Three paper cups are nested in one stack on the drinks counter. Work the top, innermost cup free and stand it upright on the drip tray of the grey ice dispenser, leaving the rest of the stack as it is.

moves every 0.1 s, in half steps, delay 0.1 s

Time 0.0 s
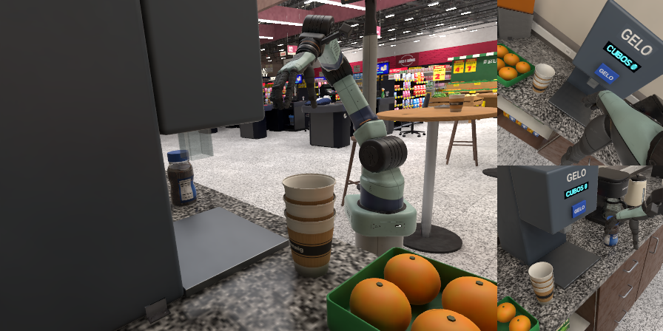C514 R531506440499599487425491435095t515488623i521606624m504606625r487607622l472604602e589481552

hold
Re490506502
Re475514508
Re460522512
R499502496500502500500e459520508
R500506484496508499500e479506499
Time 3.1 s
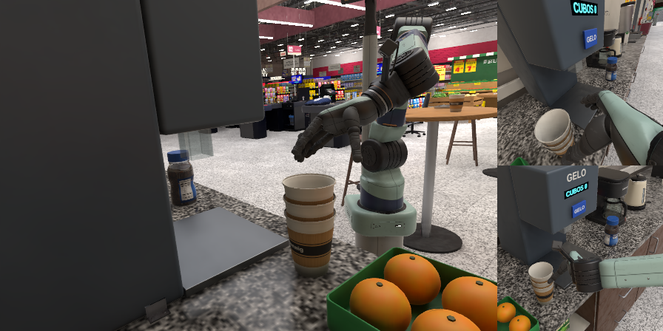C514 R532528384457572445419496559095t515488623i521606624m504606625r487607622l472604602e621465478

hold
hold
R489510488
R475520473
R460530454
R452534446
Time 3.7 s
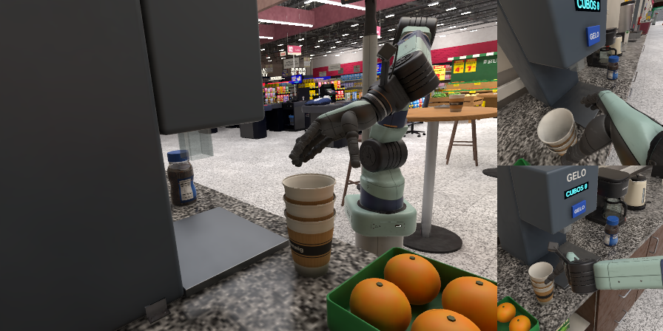C514 R530530381457572445419496559095t515488623i521606624m504606625r487607622l472604602e621466475

R454536445
R460532452
R473522465
R482514477
R491506488
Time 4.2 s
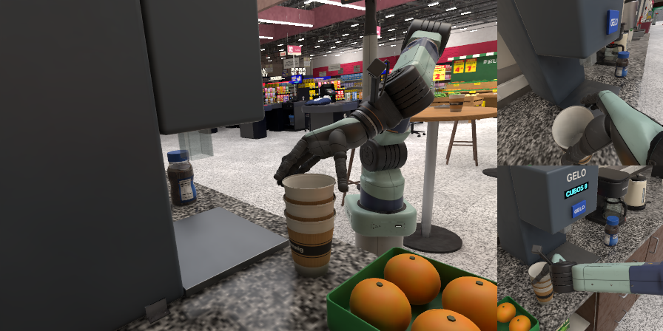C514 R521536371457572445419496559095t515488623i521606624m504606625r487607622l472604602e620473458

hold
hold
hold
Rt500505501i500495501m500494500r500494500l500496502
Rt500512501i500488501m500488500r500488500l500491505
Rt500512501i500486501m500488500r500488500
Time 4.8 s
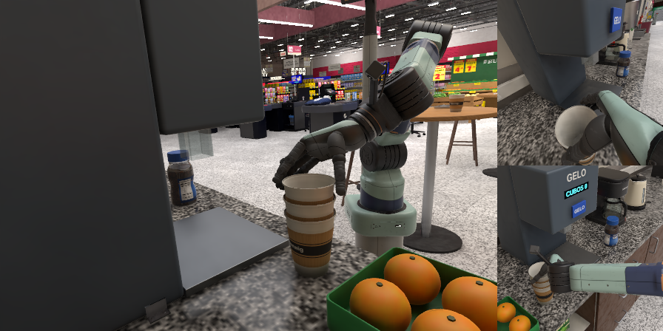C514 R521536370457572445419496559090t515494624i521599626m504600625r488600622l472600605e620473458

Rt500506500i500495500m500501500r500494500
Rt500504501i500500501m500502500r500498500
Rt500507502i500500501
Ri500498501
R500502502493500506500t500507500i500494500m500497500r500497500l501498501
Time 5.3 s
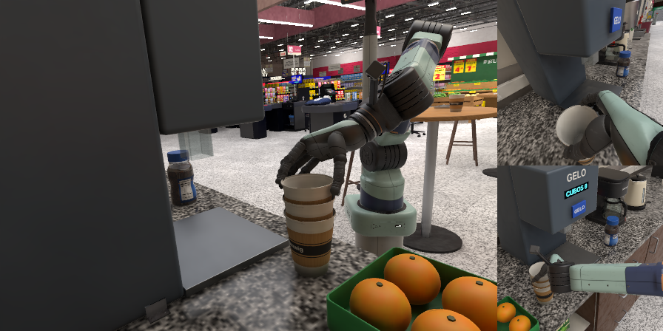C514 R521536370457572445419496559083t515499625i521598626m504598625r488594622l472595607e620473458

R500504502486500511500t500505500
R503504503481498515500t500505500r500498500
R505500505479498515500t500507501i499494501m500498500l500498501
R505496505484500512500r500499500
R502490501
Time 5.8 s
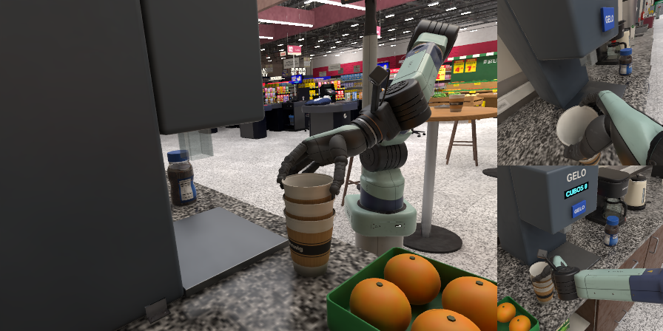C514 R521536371451560437419496559080t515499625i521595626m504595625r488592622l472592608e625473458

R498478499505502497500
R495468497512500491500
R495474497512500489500
R500486498
R500496498503500497500
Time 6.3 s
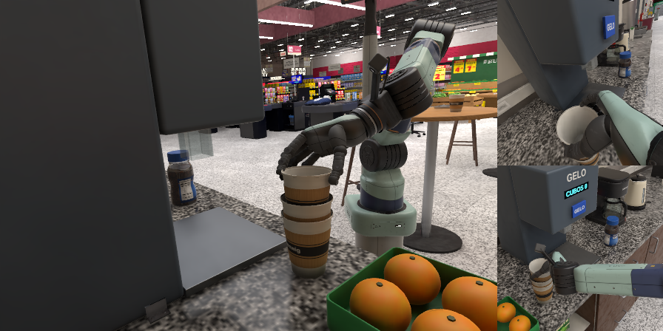C514 R521532370454565440419497559079t515500625i521595626m504595625r488591622l472592608e622472460

R500498500
hold
hold
R501482498
R501460498
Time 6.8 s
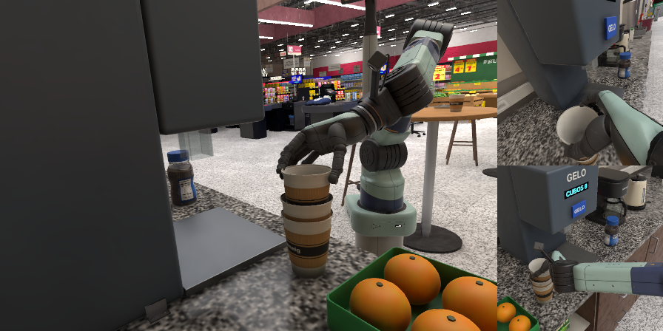C514 R521531370454566441419496559078t515501625i520594626m504595625r488591622l472592608e621472460

R502432500
R500416500
R500412500
R501422504500500502500
R513442520499498502500
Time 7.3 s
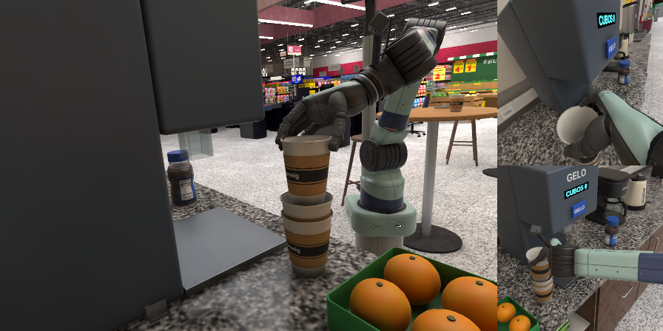C514 R521515370454566441419496559078t515501625i520594626m504595625r488591622l472592608e620470465

R524464540499494502500
R527482570498490500500
R518494592498488500500
R492510605498486500500
R463528603498486500500
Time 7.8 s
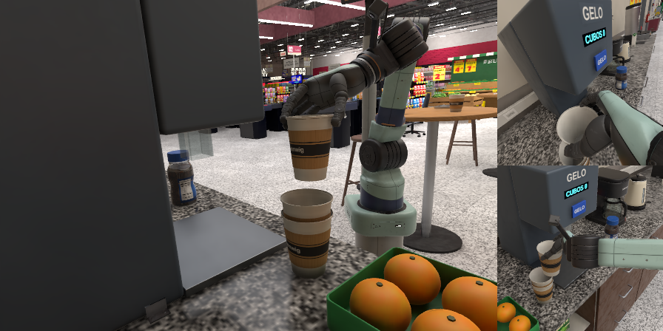C514 R525510385457564437416496553078t515501625i520594626m504595625r488591622l472592608e618464486

R437546591500486500500
R420558577500486500500
R412566562498486500500
R408572553498486500500
R405576543498488500500
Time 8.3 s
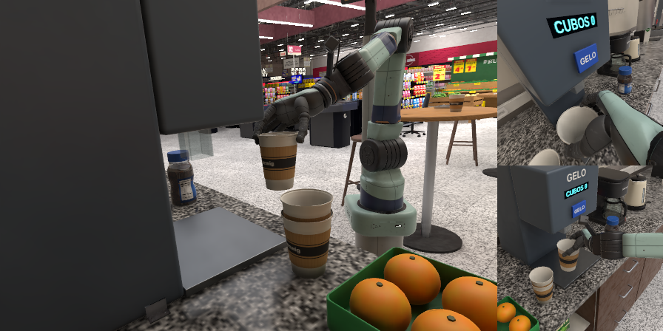C514 R508522400464564432410496544077t515501625i520594626m504595625r488591622l472592608e615463491

R402578538498488500500
R398574528499488502500
R394572523499488502500
R398562512498490500500
R402552505498492500500
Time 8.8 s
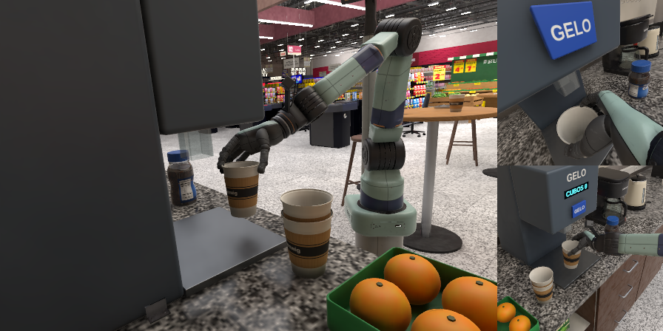C514 R487538406470563428407496535077t515501625i520594626m504595625r488591622l472592608e605467474

R415538498498494500500
R430530492500494500500
R449524494500496500500
R468520493500496500500
R483518496
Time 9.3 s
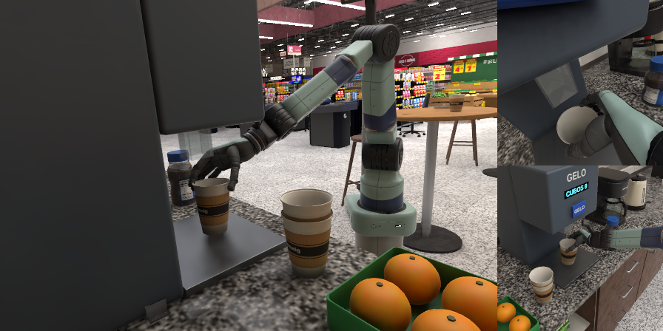C514 R474545405473562427405496532077t515501625i520594626m504595625r488591622l472592608e591470471

R491512498
hold
hold
hold
Rt499502500i500498500
Rt499500500i499500500
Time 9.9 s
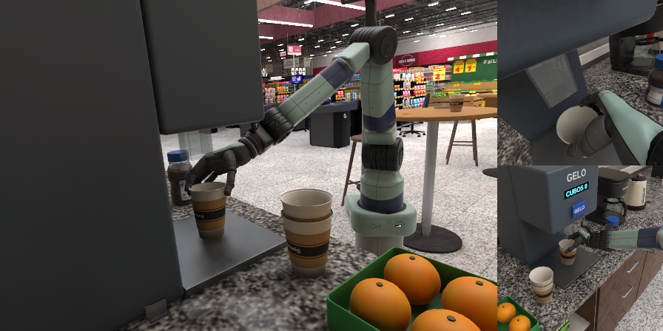C514 R472546405474562426405496531077t515501625i521594626m504594625r488591622l472592608e589471470

Rt500498500i500502500m500502500r500502500l500502499
Rt500496500i500504500m500505500r500505500l500504498
Rt500493500i500503501m500508500r500510500l500510495
Rt500493499i500504500r500509500
Ri500504499r500507500l499509496
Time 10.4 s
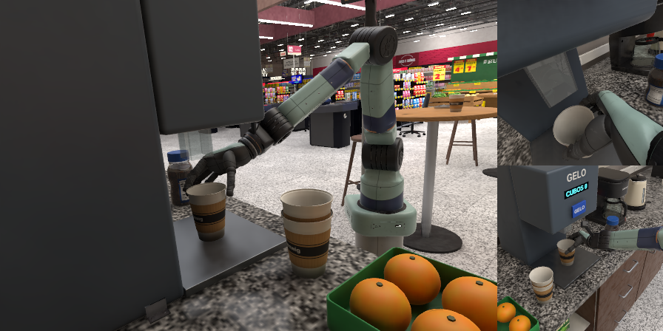C514 R472547405474562426405496531092t515493625i521600626m504602625r488600622l473597606e589471469

hold
R503498505t500495499i501507498m500504500r500505500l499506497
R506498515
R514494534
R519490553
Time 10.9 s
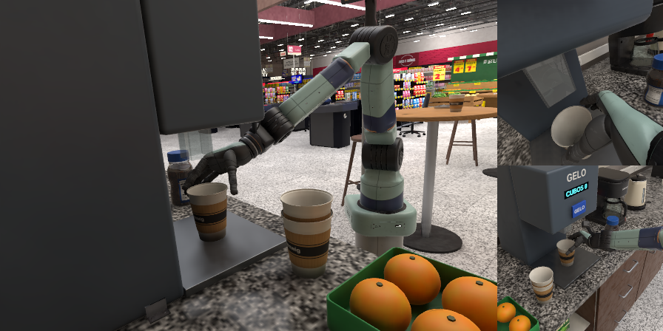C514 R473546407474562426405496531095t515488623i521605625m504606625r487607622l472604602e590470471

R531480577e536476555
R541470595i500501500e546470582
R549462603e553468601
R551460601e555472610
R545462586e553480594
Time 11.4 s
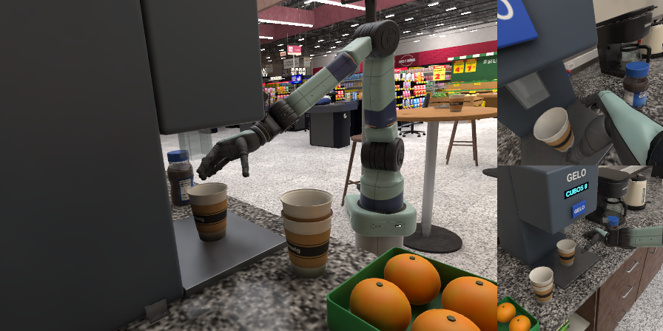C514 R480541424473562426405496531095t515488623i521605625m504606625r487607622l472605602e597465483

R537468567
R525480543
R514490523
hold
hold
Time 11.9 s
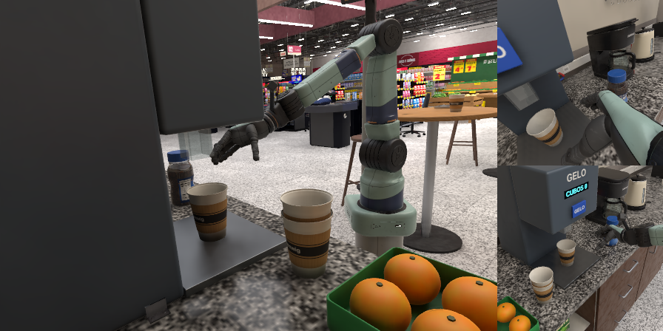C514 R487535435473562426405496531095t515488623i521604625m504606625r487607622l472605602e606462497

hold
R500502500500500500500
hold
hold
hold
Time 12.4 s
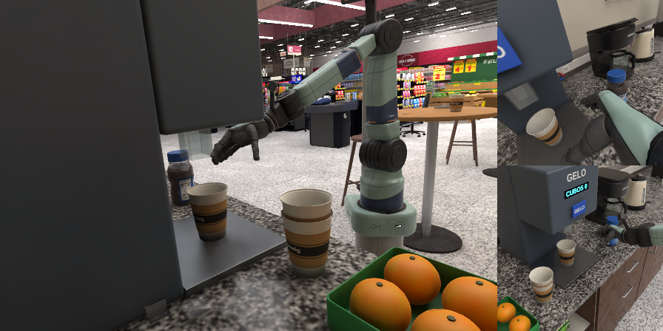C514 R487535436474562426405496531095t515488623i521604625m504606625r487607622l472605602e606462497

hold
hold
hold
hold
hold
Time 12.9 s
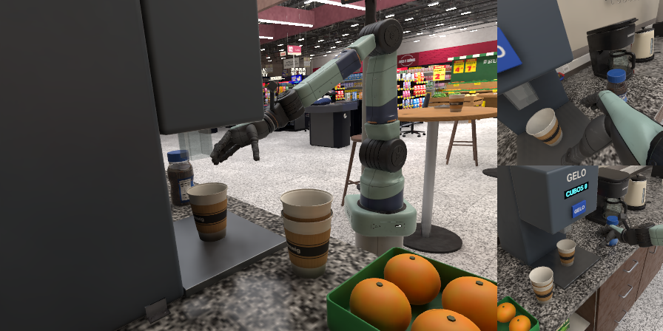C514 R487535436474562426405496531095t515488623i521604625m504606625r487607622l472605602e606462497

hold
hold
hold
hold
hold
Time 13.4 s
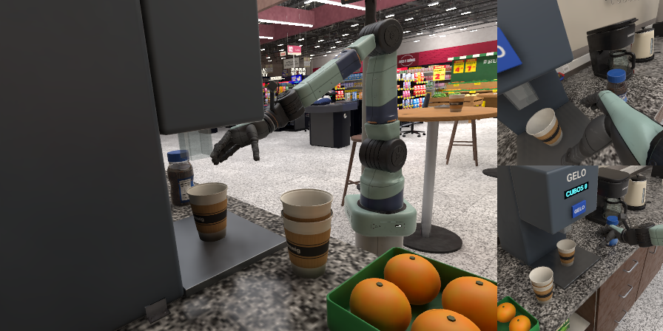C514 R487535436474562426405496531095t515488623i521604625m504606625r487607622l472605602e606462497

done
